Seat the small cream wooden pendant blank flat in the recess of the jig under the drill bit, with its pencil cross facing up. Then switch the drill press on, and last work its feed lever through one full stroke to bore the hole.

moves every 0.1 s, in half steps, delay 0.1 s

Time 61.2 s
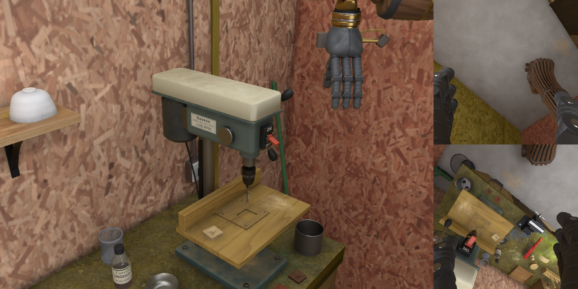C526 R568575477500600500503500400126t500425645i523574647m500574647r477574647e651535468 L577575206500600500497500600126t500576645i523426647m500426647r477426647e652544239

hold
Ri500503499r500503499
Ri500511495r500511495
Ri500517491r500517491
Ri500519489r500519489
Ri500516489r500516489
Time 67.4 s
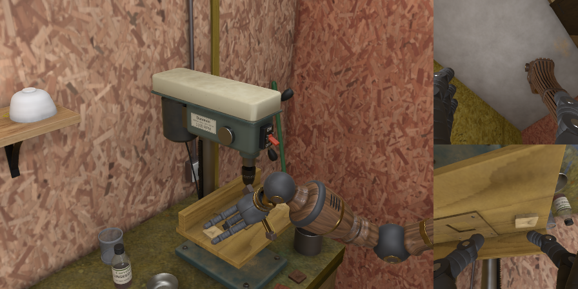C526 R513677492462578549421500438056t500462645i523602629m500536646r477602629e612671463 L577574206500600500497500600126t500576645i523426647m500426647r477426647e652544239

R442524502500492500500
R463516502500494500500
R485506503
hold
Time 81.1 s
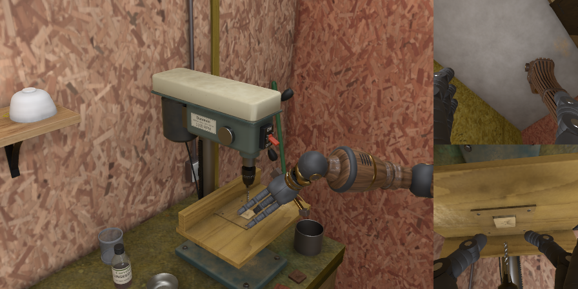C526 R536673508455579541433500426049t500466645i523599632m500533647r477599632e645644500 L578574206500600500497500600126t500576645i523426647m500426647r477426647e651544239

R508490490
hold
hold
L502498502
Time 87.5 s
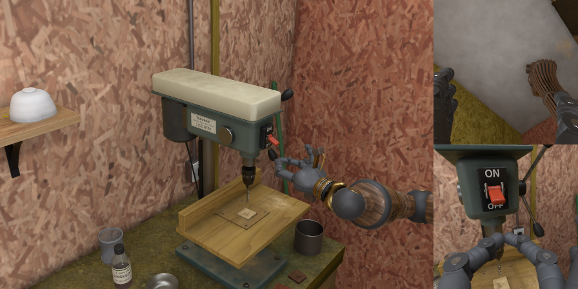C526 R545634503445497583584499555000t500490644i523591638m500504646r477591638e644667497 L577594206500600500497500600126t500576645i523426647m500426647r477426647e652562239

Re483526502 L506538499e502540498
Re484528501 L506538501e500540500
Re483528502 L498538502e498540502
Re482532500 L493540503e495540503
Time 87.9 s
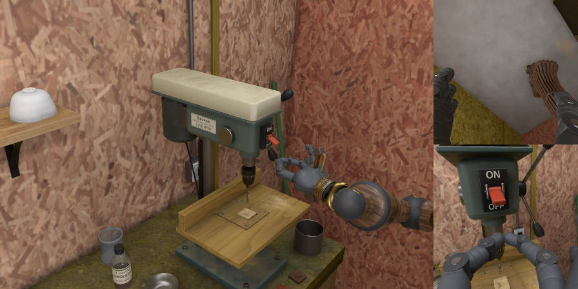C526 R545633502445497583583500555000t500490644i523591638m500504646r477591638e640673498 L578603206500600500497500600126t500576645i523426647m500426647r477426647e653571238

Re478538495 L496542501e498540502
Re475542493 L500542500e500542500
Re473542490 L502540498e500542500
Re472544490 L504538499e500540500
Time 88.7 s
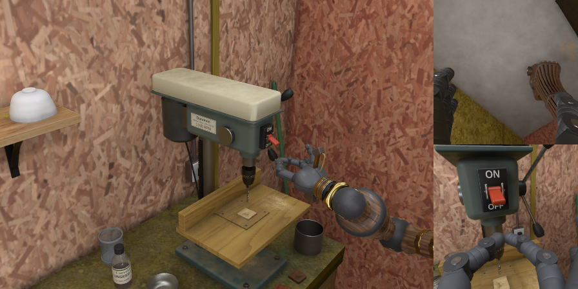C526 R545634503445497583584499555000t500490644i523591638m500504646r477591638e629690494 L577620206500600500497500600126t500576645i523426647m500426647r477426647e652589239

Re467538483 L500528500e495534505
R504498501e472530486 L502524500e498528502
Rm500497498e480522489 L502520500e500522500
R498502498e480522488 L502520498e502518498
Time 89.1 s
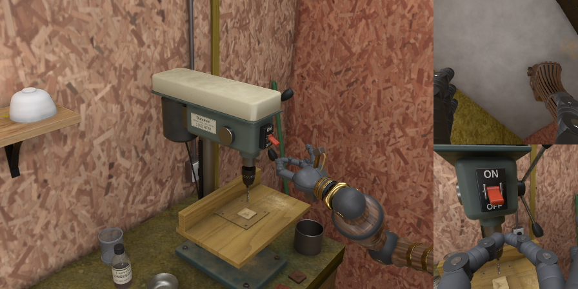C526 R545634503445497584584499555000t500490644i523591638m500504646r477591638e622698491 L577627206500600500497500600126t500576645i523426647m500426647r477426647e651596240

R498502498e482518488 L502518498e502516498
Re488512491 L500512498e500512498
R500500500 L500506500e500506500
R502500500
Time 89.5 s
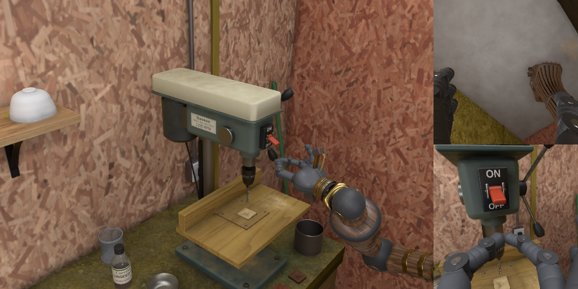C526 R545634502445497583583499555000t500490644i523591638m500505646r477591638e618702489 L577630206500600500497500600126t500576645i523426647m500426647r477426647e651600239

hold
hold
R503500503
hold
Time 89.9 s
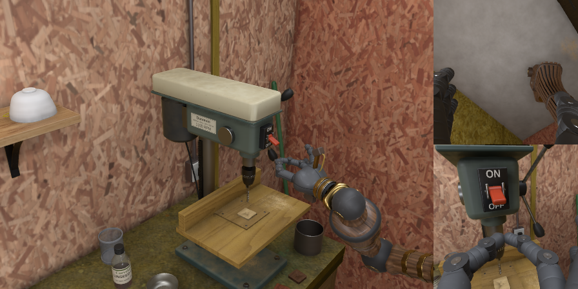C526 R544634503445497583584499555000t500490644i523591638m500505646r477591638e618702489 L577631206500600500497500600126t500576645i523426647m500426647r477426647e651600239

R504498501 L504498501
R496492507
R486482517
R484474519 L496502501
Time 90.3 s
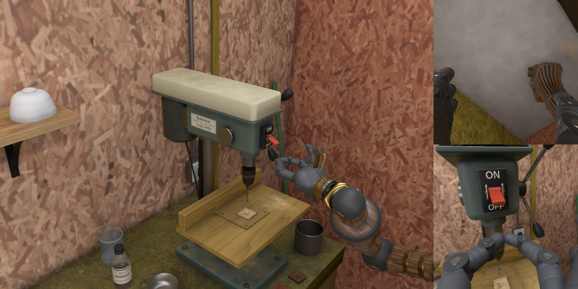C526 R545633503445496583583500555000t500490644i523591638m500505646r477591638e618702489 L578630206500600500497500600126t500576645i523426647m500426647r477426647e652600239

R489468514500500502500
R497466505
R500470500
R500474498 L502500498
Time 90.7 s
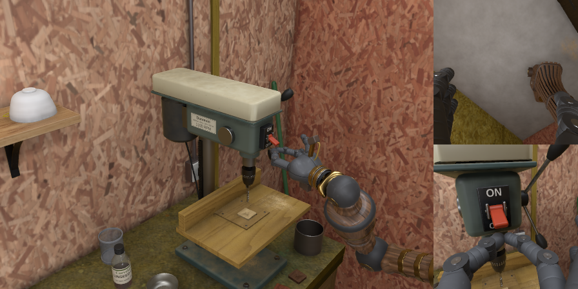C526 R542627506445497583584500555000t500490644i523591638m500505646r477591638e612700486 L577631206500600500497500600126t500576645i523426647m500426647r477426647e651600239

R498476498500498500500
R500474500t500510496i500501500m500485493
R502476500t500520489i500499501m500470480r500498501
R502486498t500527483i500494503m500461469r500495503
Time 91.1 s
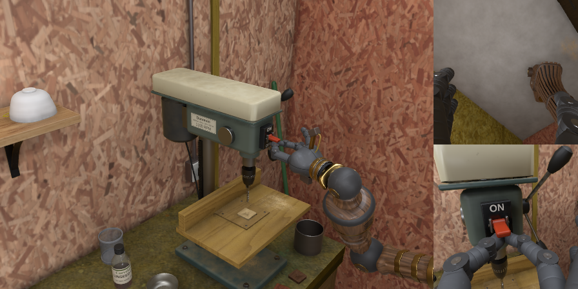C526 R541621506444497583583500556000t500491644i523591638m500504646r477591638e607698484 L577631206500600500497500600126t500576645i523426647m500426647r477426647e651600239

Ri500493504m500462470r500494504
R510500494t500526484i500493504r500493504
R521500486i500494503r500494503
R529500478t500526485i500494503m500461470
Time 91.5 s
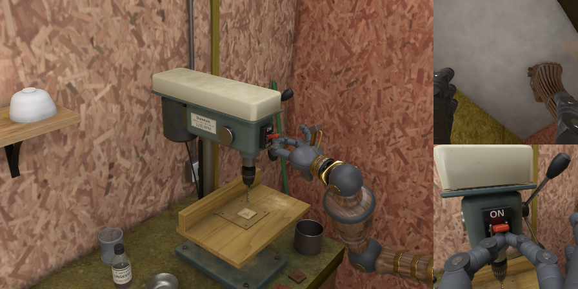C526 R543620506445496583583500555000t500493643i523585641m500503645r477585642e606697483 L577631206500600500497500600126t500576645i523426647m500426647r477426647e651600239

R531502470i500495502r500496502
R527504471t500521488i500493503m500466476r500493503
R519504480t500515491i500493503m500474483r500493503
R512502490t500509495i500493503m500483490r500493503
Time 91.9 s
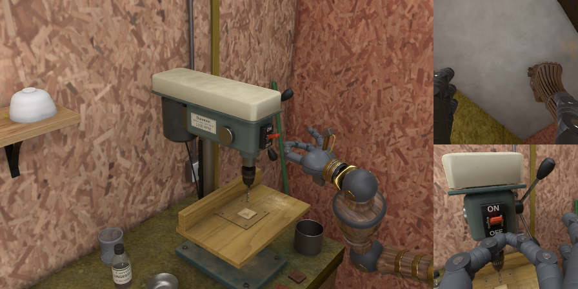C526 R549620500444496583583500556000t500493643i523578645m500504646r477579644e607698483 L577631206500600500497500600126t500576645i523426647m500426647r477426647e652600239

Rt500502498i500493503m500492496r500493503
Rt500498500i500498501m500499500r500496501
R503498503i500507497r500506497 L500500502
Ri500513494m500499499r500513494
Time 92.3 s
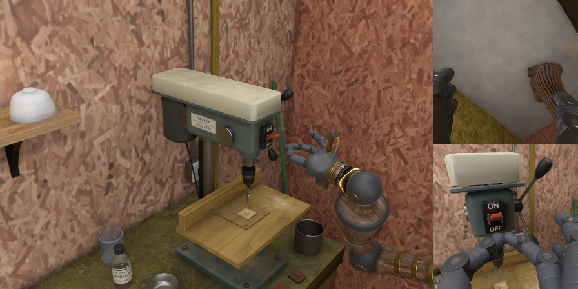C526 R550621499444496583583500556000t500490643i523571648m500504646r477571648e606698483 L578631206500600500497500600126t500576645i523426647m500426647r477426647e652600239

Ri500514493r500514494
R500500500i500511495r500511495
Ri500508496r500507496 L504498499
Rt500501499m500498499r500504497 L502498498
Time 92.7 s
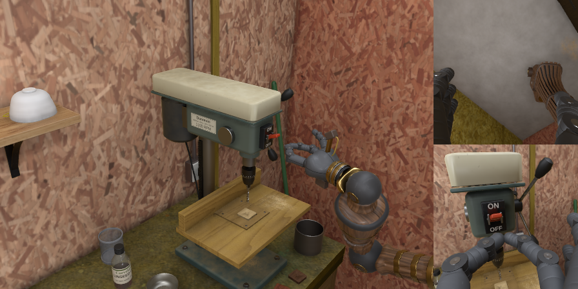C526 R550621499444497583583500556000t500489644i523585641m500505646r477586641e607698483 L577631206500600500497500600126t500576645i523426647m500426647r477426647e652600239

R501494504t500499501i500515489m500503502r500515489 L498500502
R501482515498500498500 L495500503
R504464529499496496500m500502501
R510442547499494494500t500501500m500499500
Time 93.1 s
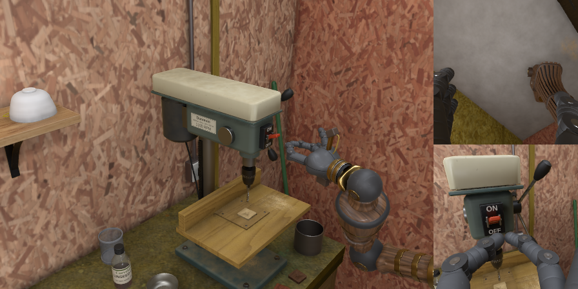C526 R550619500444497583583500556000t500489644i523599632m500507647r477599632e607696484 L577631206500600500497500600126t500576645i523426647m500426647r477426647e652600239

R515426563498490491500t500502500 L504498501
R517418573495486493500
R512418576493482496500t500507496i500499501m500485492r500499501 L506498499
R503422580492476500500t500518490i500496504m500470480r500496503
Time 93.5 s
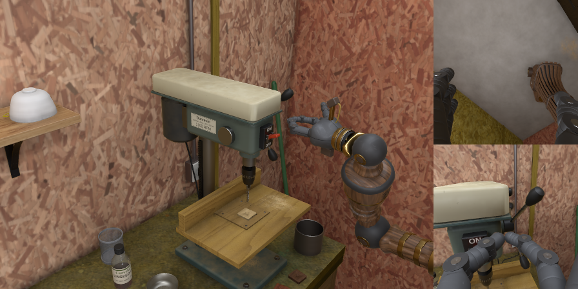C526 R553604513439502579579497561000t500490644i523603629m500506647r477602630e612681493 L577631206500600500497500600126t500576645i523426647m500426647r477426647e651600239

R498428584493474503500t500525484i500492506m500462470r500493506
R496436585493474505500t500518489i500493506m500471479r500494505
R493452580495474505500t500511493i500494505m500479487r500494505
R487486561497482503500t500504497i500493505m500488493r500494505
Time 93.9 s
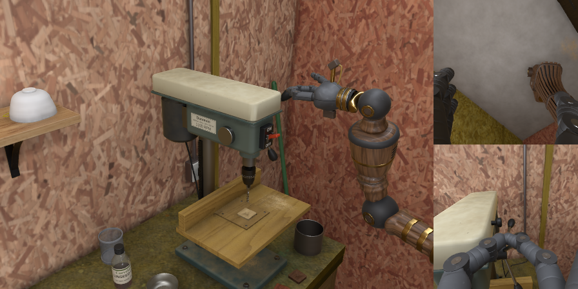C526 R553589531425506566566502575000t500492643i523596635m500503645r477597634e616668497 L577631206500600500497500600126t500576645i523426647m500426647r477426647e652600239

R487514542499492504500t500498500m500498499r500493505
R489532520500498502500t500497500i500495504m500501500
R500540502500506500500i500498501m500501500r500499500
R519540480499518496500i500502499r500503497
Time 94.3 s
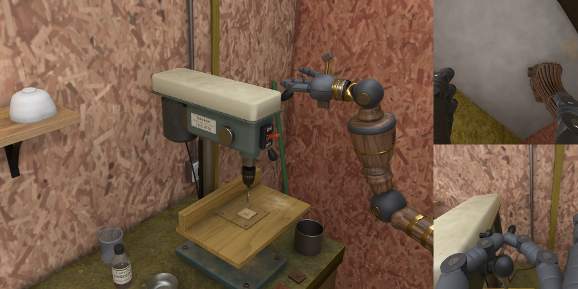C526 R550590541420506559559504580000t500489643i523590640m500504645r477589640e624667501 L577631206500600500497500600126t500576645i523426647m500426647r477426647e652600239

R532542466497528493500t500506497i500506496m500490494r500504497
R535550463498534491500t500518491m500475483r500499500 L500500498
R530558466496536491500t500527485i500504497m500465472r500495503
R524566473493532492500i500499500m500466474r500493504
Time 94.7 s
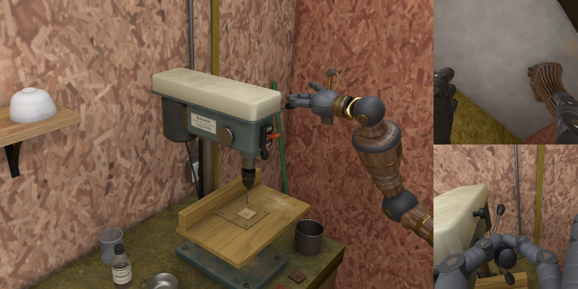C526 R555600535432510573574502568000t500489642i523592638m500501643r477591638e633670504 L577631206500600500497500600126t500576645i523426647m500426647r477426647e652600239

R519570478493528492500i500498501r500493504
R513572486491526492500t500524486i500499501r500493504
R506574493491522494500m500465473r500494503
R498568500491520494500r500495502
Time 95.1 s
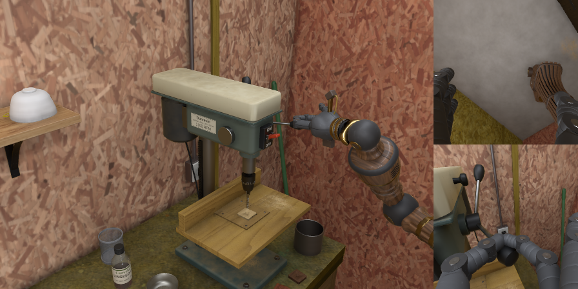C526 R560614530451516586587501550000t500491642i523587641m500502644r477583643e634674504 L578631206500600500497500600126t500576645i523426647m500426647r477426647e652600239

R495558503491516494500i500501499
R493544505493508494500t500525486m500464473
R492530507495504497500
R496520507
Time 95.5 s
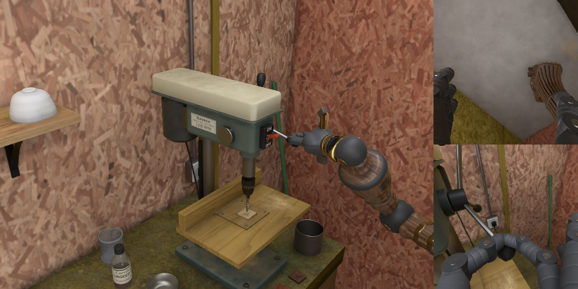C526 R559627530462522590592500539000t500491642i523586642m500502644r477578645e633678503 L577631206500600500497500600126t500576645i523426647m500426647r477426647e652600239

R496516507497498497500t500525486
R494512507
R494512507m500463472
R492512507498500500500t500521489i500502499m500468477r500495502
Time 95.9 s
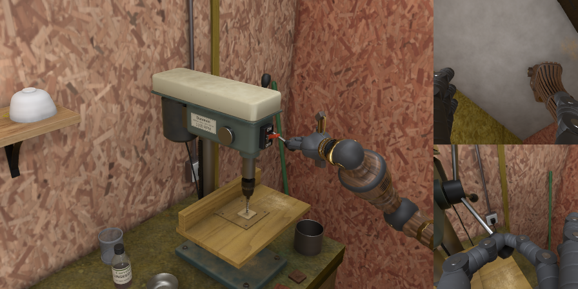C526 R559630531462524589592500539000t500492642i523584643m500502644r477578645e635677504 L578631206500600500497500600126t500576645i523426647m500426647r477426647e652600239

R492516509497500497500t500515492i500499500m500475484r500493503
R492520510t500508496i500498501m500484491r500493503
R489522512t500501499i500497502m500493497r500493503
R487526514495498497500t500505497i500498501m500488493r500499500
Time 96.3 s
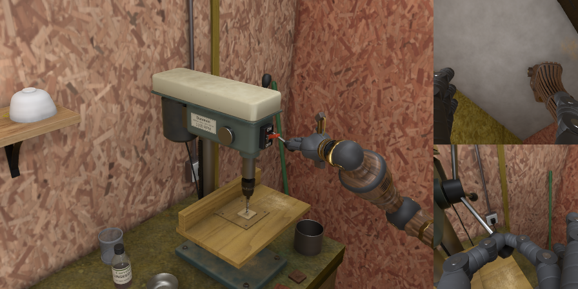C526 R559630531462524590592501539000t500491643i523583644m500503645r477572647e637676505 L578631205500600500497500600126t500576645i523426647m500426647r477426647e652600239

R484530515493498494500t500515490i500503498m500474481r500507497
R487518514t500517489m500472479r500505498
R487522514495500497500t500520486i500502499m500468473r500505498
R486526515t500518487
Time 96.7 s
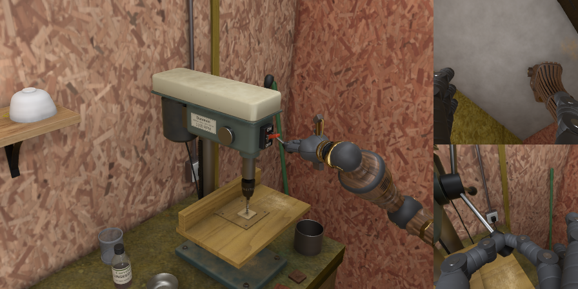C526 R558633531462525589592501539000t500492641i523584643m500503644r477574646e637676505 L578631205500600500497500600126t500576645i523426647m500426647r477426647e652600239

R486528517495500495500t500514490i500497502m500473479r500498501
R484530519t500508495i500496502m500481487r500493503
R486520515t500502498i500496502m500490494r500493503
R486522517497500497500t500497502m500496499r500493502
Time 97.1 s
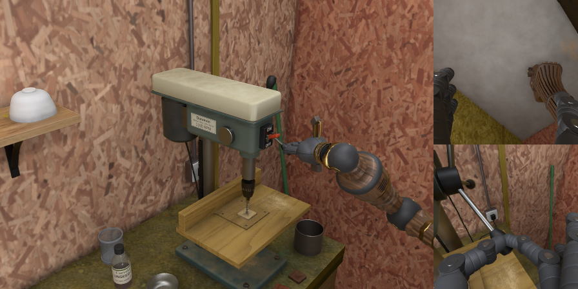C526 R557635532463527589592500539000t500492638i523582644m500503643r477573647e637677504 L578631205500600500497500600126t500576645i523426647m500426647r477426647e652600239

R486526519495500497500t500507496i500502499m500481488r500504498
R483528523t500517491i500503498m500468476r500508497
R480528524t500519491i500503498m500468476
R485520521497498497500t500519492m500468477
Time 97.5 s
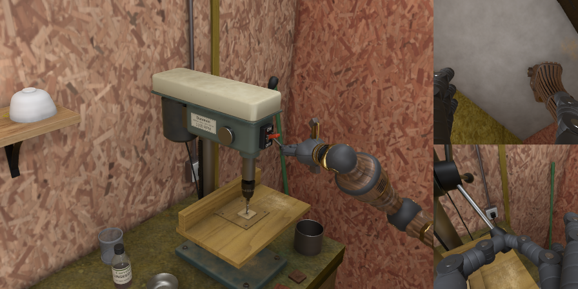C526 R556637533463528588592501539000t500492638i523581644m500503642r477573647e637678504 L578631205500600500497500600126t500576645i523426647m500426647r477426647e652600239

R483524523t500520492i500499500m500467477r500502499
R480526526495500497500m500466476
R480528528t500520491i500498501m500465475
R480526528t500520490i500497501m500464474
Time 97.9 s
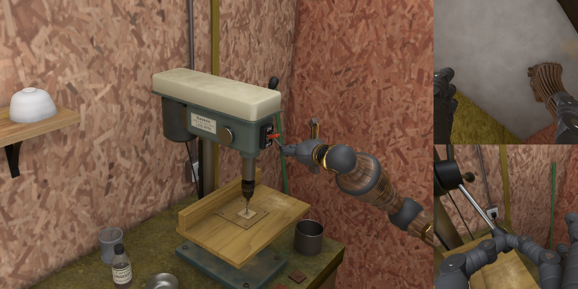C526 R555637533462529588592501539000t500493639i523581644m500503643r477577645e636678504 L579631204499600501497499600126t500576645i523426647m500426647r477426647e652600239

hold
Rt500520490m500462473
R487518522i500499500 L491496512
L487496514
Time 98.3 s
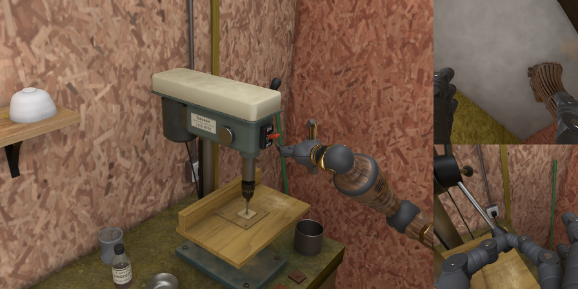C526 R554638533462530588592501539000t500494639i523578645m500504644r477577645e636679504 L579631204499600501497499600126t500576645i523426647m500426647r477426647e652600239

R489514520498500498500m500462471
Rt500521490m500461471
hold
Rt500521489
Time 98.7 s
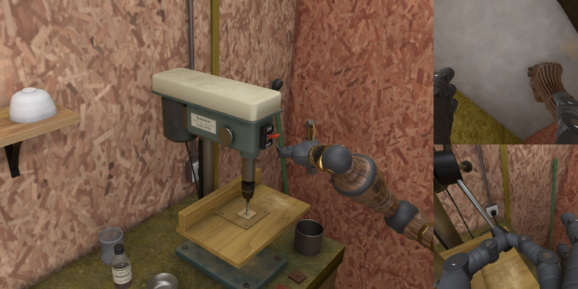C526 R554639534463530588592500539000t500495640i523578645m500504645r477577645e635679504 L578631205500600500497500600126t500576645i523426647m500426647r477426647e651600239

Rm500460470
hold
R501502515500500500500
R509490506504500501500
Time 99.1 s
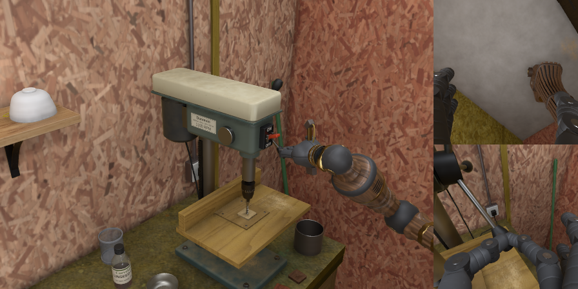C526 R554639533463530588592500539000t500495641i523578645m500505646r477577645e635679504 L577631205500600500497499600126t500576645i523426647m500426647r477426647e651600239

R517474498506500501500
R519462488505500503500m500460469
R518452483507500504500
R516444485509498504500
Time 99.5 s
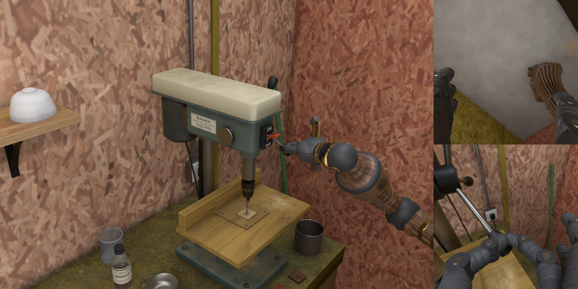C526 R557634532463527589592500539000t500495641i523578645m500505646r477577645e636677504 L578630206500600500497500600126t500576645i523426647m500426647r477426647e652600239

R510434492509490504500 L496500501
R507424497509480506500
R503416507511474506500t500519488i500498501m500462470r500499501
R495414513511472506500t500517490i500494503m500465474r500495502
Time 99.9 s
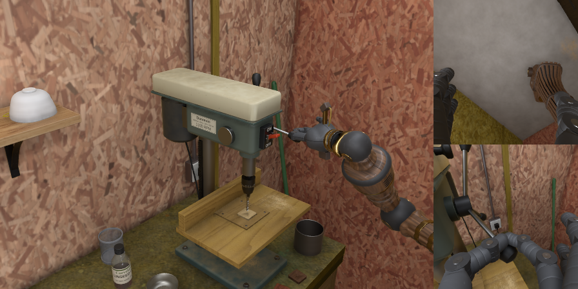C526 R560620530456520587589501545000t500495641i523578645m500505646r477577645e634675504 L577631206500600500497500600126t500576645i523426647m500426647r477426647e651600239

R485416521509470508500t500521488i500497502m500460469r500497501
R473420529506464510500i500499500r500499500
R465428537506460510500t500521487i500502499r500502499
R462436541506460511500i500503499r500503499
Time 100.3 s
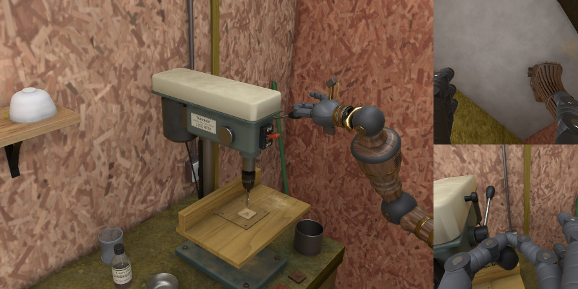C526 R557603534436512576577502564000t500495642i523574647m500504646r477574646e632671504 L577631206500600500497500600126t500576645i523426647m500426647r477426647e652600239

R472442535504468511500
R485446523503480507500
R497452505502490502500t500517490i500496501m500466475r500496502
R508460491502496502500t500511494i500494502m500473483r500493503
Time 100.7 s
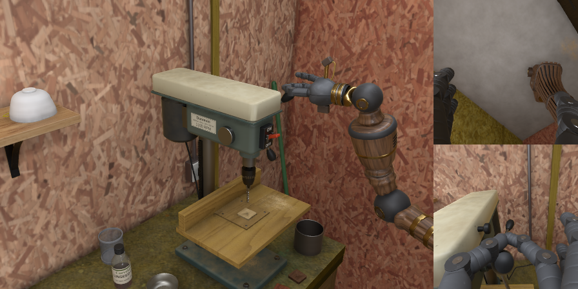C526 R550591540420507560560504580000t500495642i523577646m500504646r477577645e624668501 L578630206500600500497500600126t500576645i523426647m500426647r477426647e652600239

R510474490t500505497i500493503m500482490r500493503
R507490495t500498500i500493503m500492496r500493502
Rt500495501i500499500m500499499r500500499
Rt500496501i500509496r500510496
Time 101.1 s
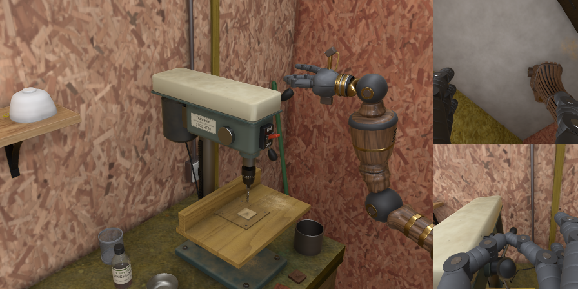C526 R551585539419506559559504581000t500492642i523570648m500504646r477570649e618665498 L577631206500600500497500600126t500576645i523426647m500426647r477426647e651600239

Ri500515493r500516494
Rt500501499i500516493m500495497r500516493
Rt500512494i500512494m500479487r500511494
Rt500521487i500504498m500467475r500503498 L502500500
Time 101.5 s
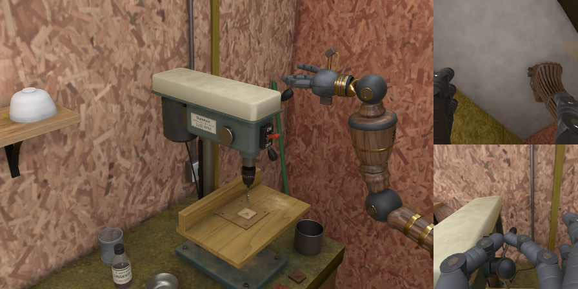C526 R551585539419506559559504581000t500489643i523582643m500504646r477583643e618665498 L577631206500600500497500600126t500576645i523426647m500426647r477426647e651600239

R502498500t500519489i500495503m500471478r500495502
Rt500512493i500493504m500479486r500493504
Rt500505497i500493504m500488493r500493504
Rt500499500i500493503m500497499r500493503
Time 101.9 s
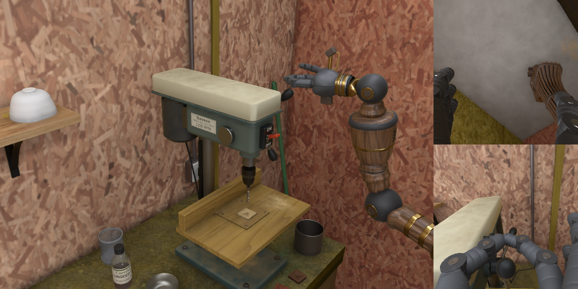C526 R551585539419506559559504581000t500491641i523583643m500502644r477583643e618665498 L577631206500600500497500600126t500576645i523426647m500426647r477426647e652600239

Rt500495501i500496502m500504501r500494502
R502498498t500495501i500501499m500504501r500499500
R512494490t500492501i500508496m500509502r500508496
R525488479t500485502i500514492m500519503r500514493
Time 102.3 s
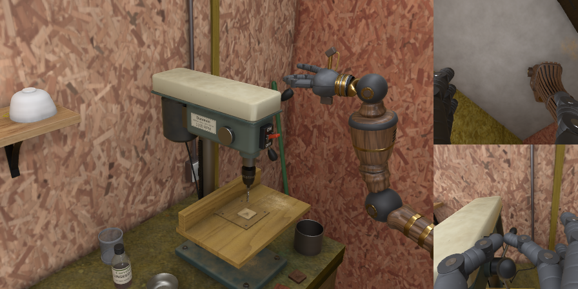C526 R551585539419506559559504581000t500487642i523578646m500505645r477576646e618665498 L577631206500600500497500600126t500576645i523426647m500426647r477426647e652600239

R535488469t500482502i500519487m500524502r500519489
R543492464500500498500i500516488
R544494465t500492501i500512491m500510499r500513490
R544494467i500506496m500503499
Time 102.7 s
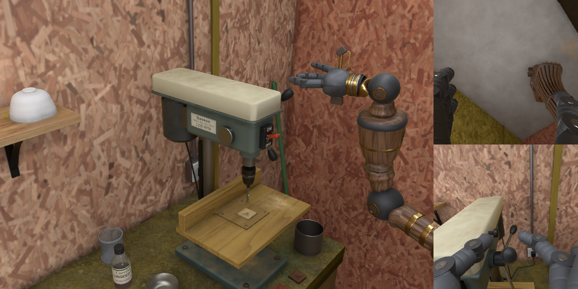C526 R558583533419506559559504581038t500471644i523596634m500527648r477595636e620664499 L577631206500600500497500600126t500576645i523426647m500426647r477426647e652600239

R543494464t500499501i500503498
R540492466t500500501m500499500
R535494471t500501500
R525498477500498502500
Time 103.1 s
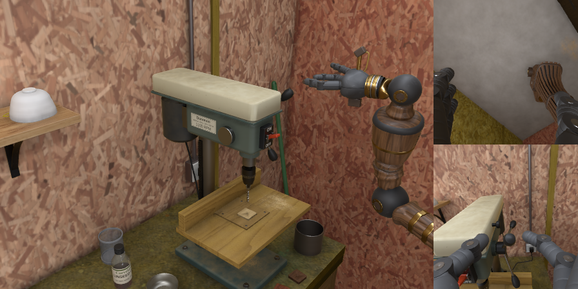C526 R567582525419506559559504581044t500468645i523603629m500530647r477602629e623663500 L577631206500600500497500600126t500576645i523426647m500426647r477426647e652600239

R515498487t500501500
R507500497500500500500t500501500
Rm500499499
Rt500501500
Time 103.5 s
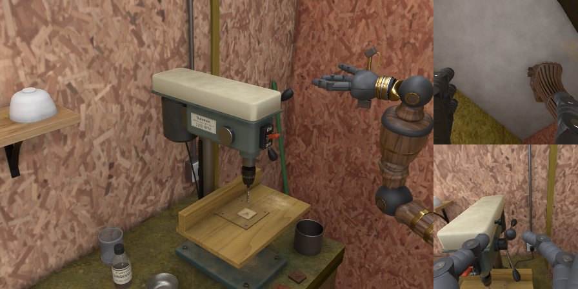C526 R571581522419505558559504581042t500469645i523603629m500529647r477602629e626662501 L578631206500600500497500600126t500576645i523426647m500426647r477426647e652600239

Rm500499500
R500498500
hold
hold
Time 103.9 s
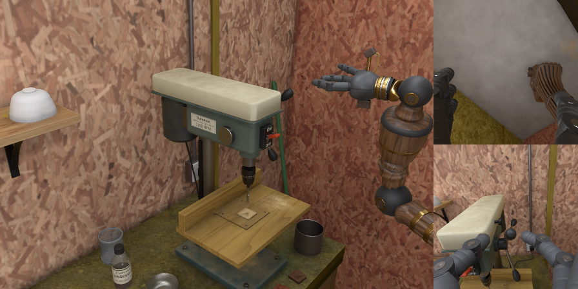C526 R571581522419506558559504581040t500470645i523602629m500528647r477602629e626662501 L577631206500600500497500600126t500576645i523426647m500426647r477426647e652600239

hold
hold
hold
hold
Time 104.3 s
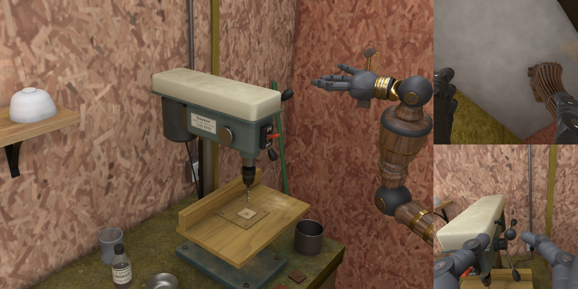C526 R571581522419506558559504581040t500470645i523602629m500528647r477602629e625662501 L577631206500600500497500600126t500576645i523426647m500426647r477426647e652600239

hold
hold
hold
hold
